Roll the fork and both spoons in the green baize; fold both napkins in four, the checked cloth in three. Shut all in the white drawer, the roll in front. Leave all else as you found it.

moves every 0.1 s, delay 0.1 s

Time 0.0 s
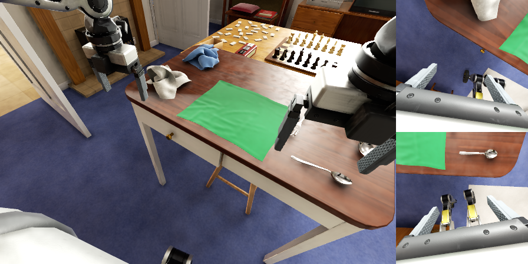C549 R546561289500600500594500466110e610515258 L449577352500600500594500466110e402500302 E520548

hold
E491498
E469492
E437483
E403474
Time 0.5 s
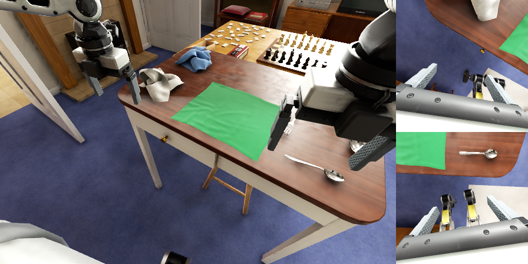C547 R540561294500600500597500476110e607515269 L436578346500600500597500476110e395501291 E514547

E376466
E360462
E356461
E366464
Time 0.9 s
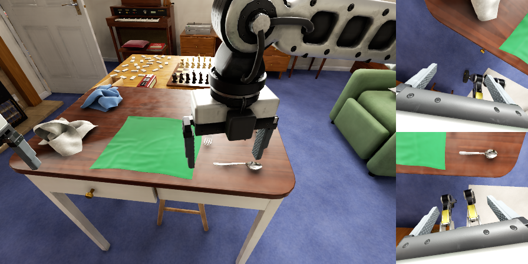C539 R505564304500600500597500524110e576518313 L389581302500600500597500524110e379503234 E486539

E388470
E420479
hold
hold
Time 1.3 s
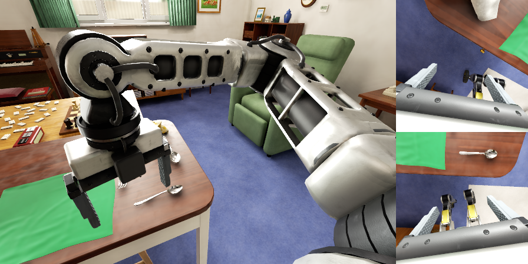C532 R469567297500600500575500567110e528521338 L368584241500600500574500567110e390506176 E458532

hold
hold
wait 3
E505503
E525516
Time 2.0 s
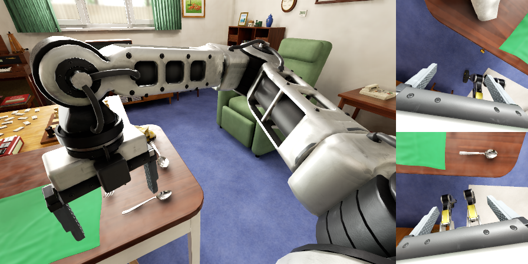C532 R468567296500600500573500568110e526521339 L367584239500600500573500568110e391506174 E457532

E556538
E590561
E618581
E633591
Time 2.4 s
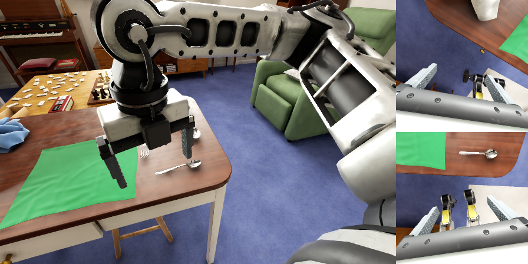C541 R486563303500600500588500548110e552517330 L374580272500600500588500548110e381503204 E472541

E634592
E620582
E593563
E556538
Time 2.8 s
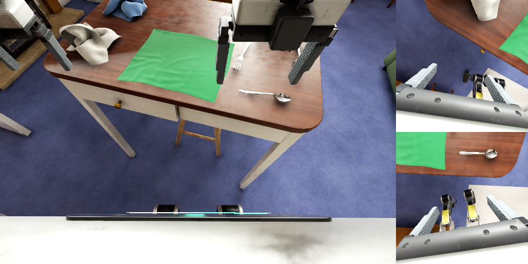C565 R531555303500600500599500490110e601510288 L421572341500600500599500490110e388495281 E506565

hold
hold
hold
hold
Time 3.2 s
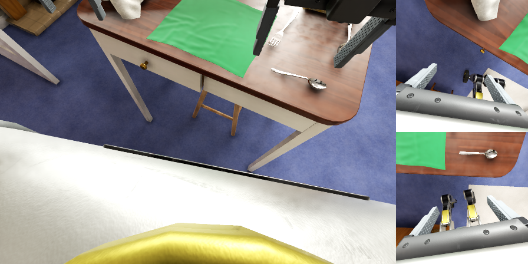C569 R537554301500600500598500480110e605509279 L431571349500600500598500481110e392494292 E511569

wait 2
B500500501
B500500507
B500500518
B500500532
R499500500 L499500500 B500500545
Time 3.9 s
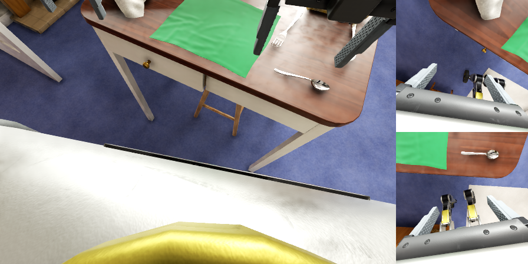C569 R537554301500600500598500480110e605509279 L431571349500600500598500481110e392494292 E511569

L499500499 B500500556
L499500499 B500500564
B500500570
L499500500 B500500574
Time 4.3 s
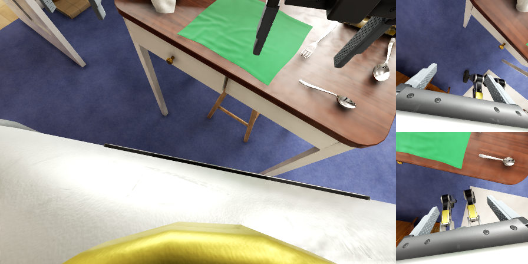C569 R537554301500600500598500480110e605509279 L431571348500600500598500481110e392494292 E511569

B500500575
R499500500 B500500573
B500500569
B500500563
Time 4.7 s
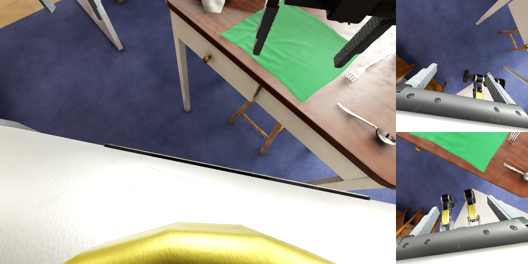C569 R536554301500600500598500480110e603509282 L431571348500600500598500481110e390494289 E511569

R501500500 B500500555
L501500500 B500500544
B500500531
B500500518
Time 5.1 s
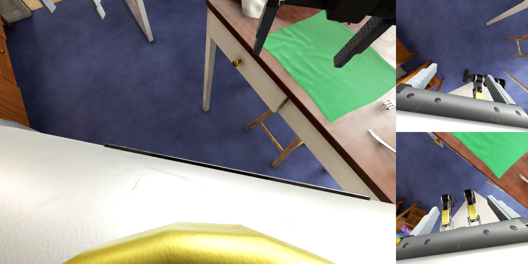C569 R537554301500600500598500480110e604509280 L431571348500600500598500481110e392494291 E511569

L501500501 B503500506
R501500500 B513500500
L501500501 B528500499
B543500500
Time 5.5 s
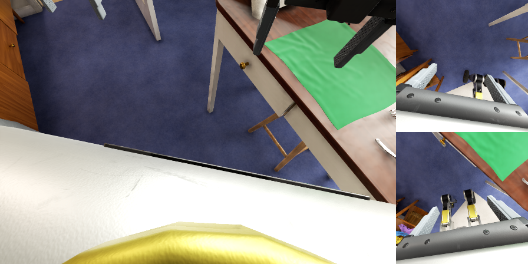C569 R537554301500600500598500480110e606509282 L431571349500600500598500481110e393494294 E511569

B552500500
B553500500
B548500500
B537500500
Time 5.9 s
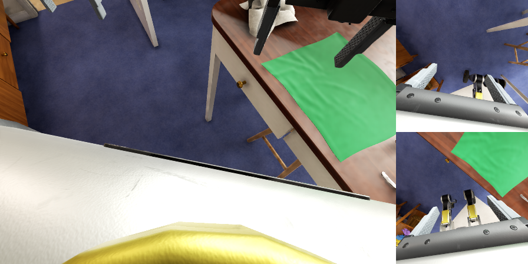C569 R537554301500600500598500480110e605509282 L431571349500600500598500481110e393494294 E511569

B521500500
hold
B499500501
B500500501
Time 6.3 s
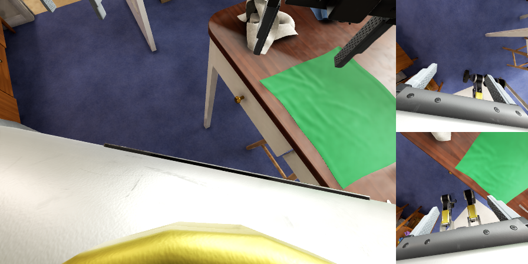C569 R537554301500600500598500480110e605509279 L431571349500600500598500481110e392494292 E511569

B503500500
B504500499
B505500500
B506500500
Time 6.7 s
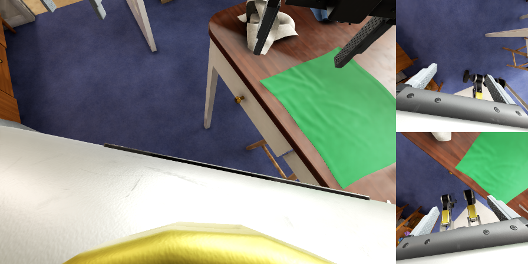C569 R537554301500600500598500480110e605509280 L431571349500600500598500481110e392494292 E511569

B508500500
R500500500 B508500500
B508500500
B509500500
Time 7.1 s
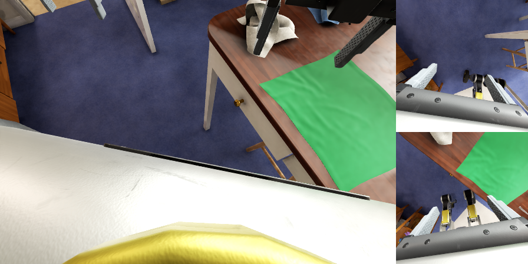C569 R537554301500600500598500480110e605509280 L431571349500600500598500481110e392494292 E511569

B510500500
B510500500
B510500500
B510500500
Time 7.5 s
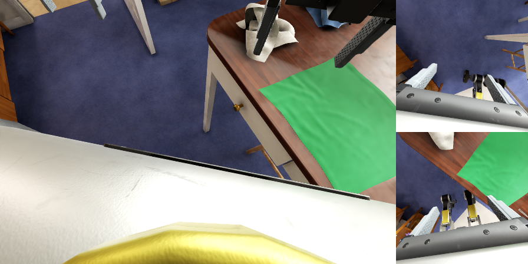C569 R537554301500600500598500480110e605509279 L431571349500600500598500481110e392494292 E511569

B511500500
B511500500
B511500500
B510500500
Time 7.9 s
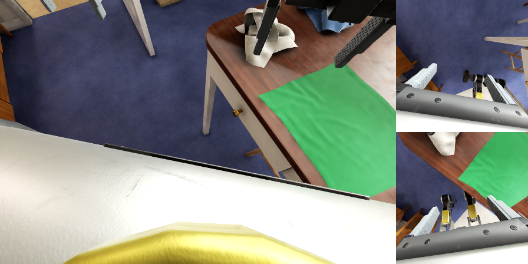C569 R537554301500600500598500480110e605509279 L431571349500600500598500481110e392494292 E511569

B510500500
B510500500
B510500500
B509500500
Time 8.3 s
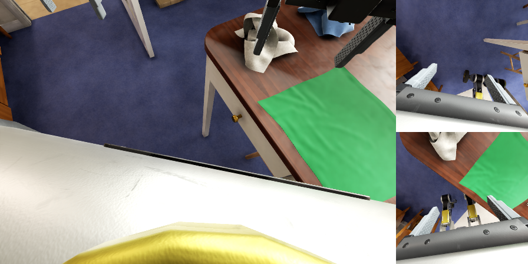C569 R537554301500600500598500480110e605509279 L431571349500600500598500481110e392494292 E511569

B508500500
B507500500
B507500500
B506500500
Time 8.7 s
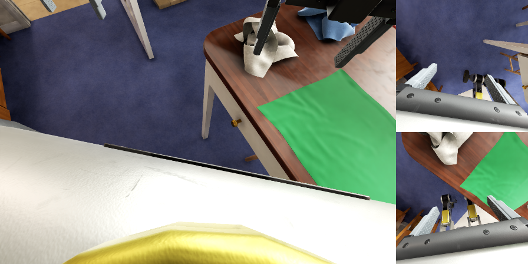C569 R537554301500600500598500480110e605509279 L431571349500600500598500481110e392494292 E511569

B505500500
B504500500
B503500500
B502500500
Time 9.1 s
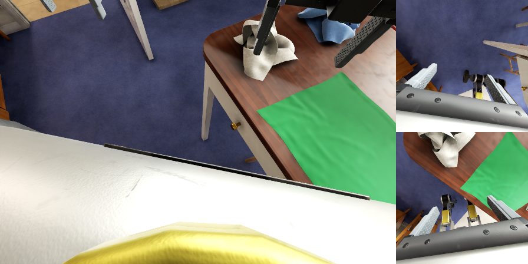C569 R537554301500600500598500480110e605509279 L431571349500600500598500481110e392494292 E511569

hold
hold
B501500500
hold
B502500500
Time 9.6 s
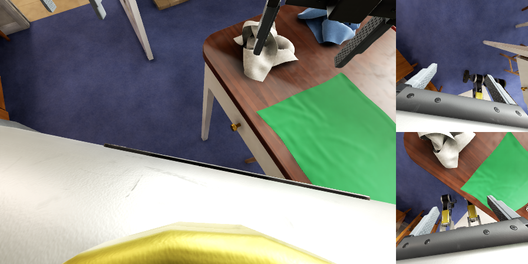C569 R537554301500600500598500480110e605509279 L431571349500600500598500481110e392494292 E511569

hold
B502500500
B503500500
hold
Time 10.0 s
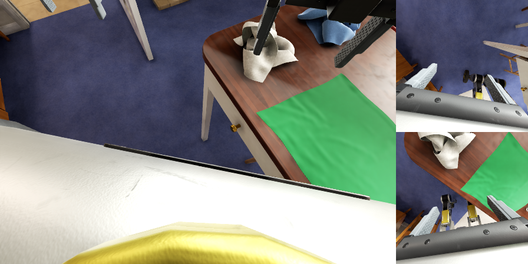C569 R537554301500600500598500480110e605509280 L431571349500600500598500481110e392494292 E511569

B503500500
B504500500
B504500500
B504500500
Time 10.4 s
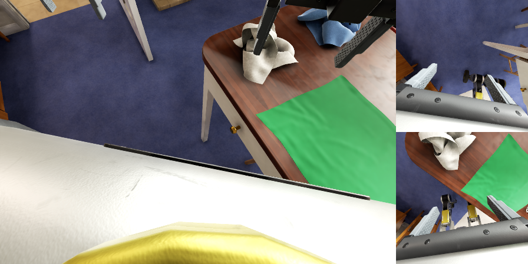C569 R537554301500600500598500480110e605509280 L431571349500600500598500481110e392494292 E511569

B505500500
B505500500
B505500500
B505500500
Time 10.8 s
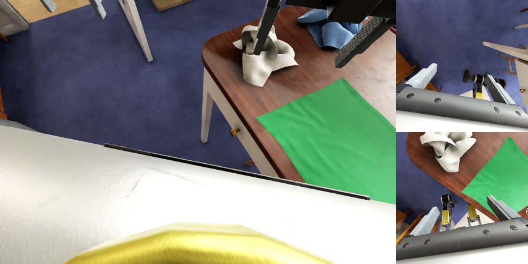C569 R537554301500600500598500480110e605509279 L431571349500600500598500481110e392494292 E511569

B505500500
B497500500
B490500500
B486500500
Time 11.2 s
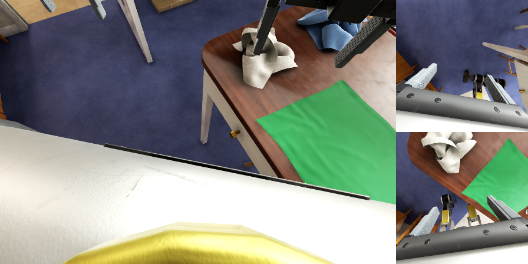C569 R537554301500600500598500480110e606509280 L431571349500600500598500481110e393494292 E511569

hold
hold
hold
hold
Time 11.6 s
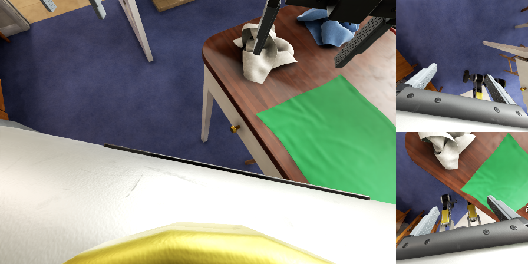C568 R537554301500600500598500480110e605509280 L431571349500600501598500481110e393494293 E511569

hold
hold
hold
hold
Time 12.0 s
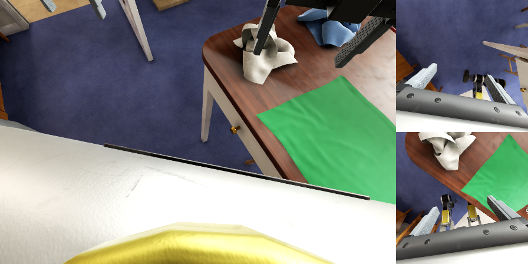C569 R537554301500600500598500480110e605509279 L431571349500600500598500481110e392494292 E511569

hold
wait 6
E490488
E473466
E457446
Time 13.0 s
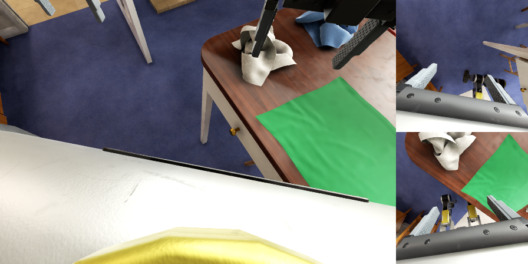C567 R535555301500600500598500482110e604509281 L429571347500600500598500482110e391494289 E510567

E455443
E468460
hold
hold
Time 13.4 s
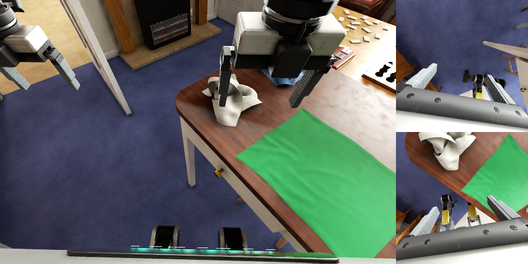C555 R524558303500600500600500499110e595513294 L411575330500600500600500499110e384498267 E501555

hold
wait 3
B500500499
B500500494
B500500485
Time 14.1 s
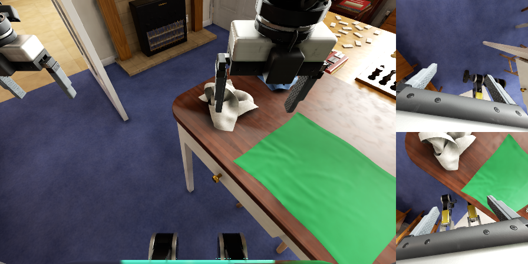C555 R523558303500600500600500500110e595513295 L410575329500600500600500500110e384498266 E500554

B500500474
R501500500 L501500501 B500500463
B500500453
B500500445
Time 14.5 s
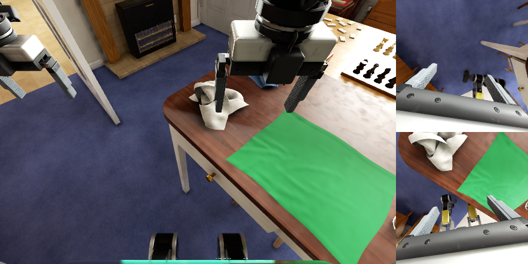C554 R523558303500600500600500500110e594513295 L410575329500600500600500500110e384498266 E500554

B500500438
L501500500 B500500432
B500500427
B500500423
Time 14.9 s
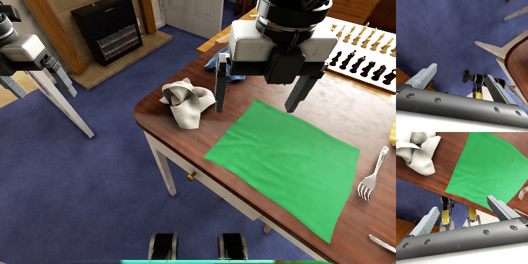C555 R523558303500600500600500500110e597513292 L410575329500600500600500500110e385498269 E500554

B500500421
R501500500 B500500420
B500500421
B500500424
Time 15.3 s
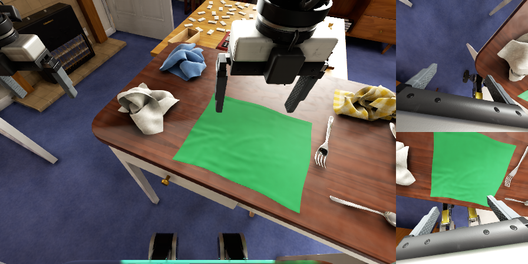C555 R523558303500600500600500500110e597513292 L410575329500600500600500500110e385498269 E500554

B500500428
B500500433
B500500439
R499500500 B500500446
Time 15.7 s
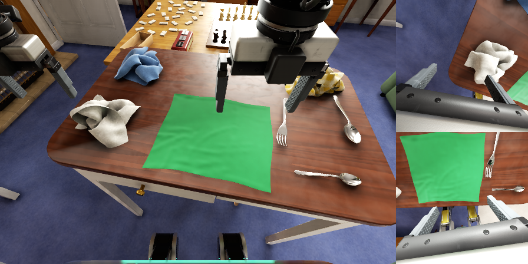C555 R523558303500600500600500500110e596513293 L410575329500600500600500500110e385498269 E500554

B500500455
L499500500 B500500465
B500500476
L499500499 B500500486
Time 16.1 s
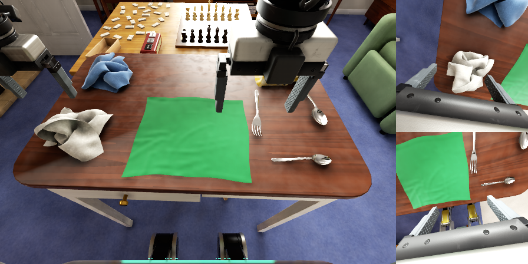C555 R523559303500600500600500500110e595513295 L410575329500600500600500500110e384498267 E500554

R499500500 L499500499 B503500495
B513500500
B524500501
B528500500
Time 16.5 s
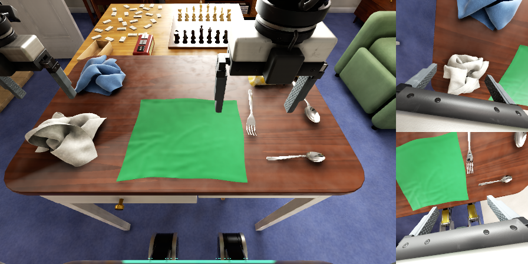C554 R523558303500600500600500500110e594513298 L410575329500600500600500500110e383498268 E500554

B520500500
hold
hold
hold
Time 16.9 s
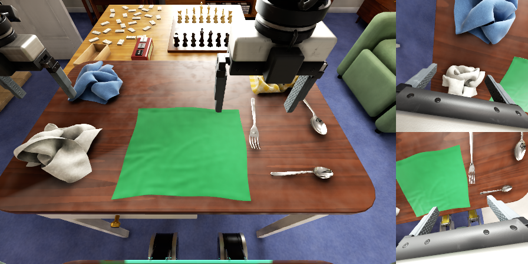C555 R523559303500600500600500500110e594513295 L410575329500600500600500500110e383498265 E500554

hold
hold
hold
R505502503500500500460
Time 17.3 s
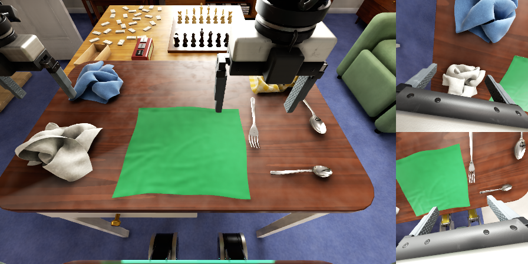C554 R523559303500600500600500500110e594513295 L410575329500600500600500500110e383498266 E500554

R511504507500500500460
R519508512500500500460
R527511516500500500463
R533512520
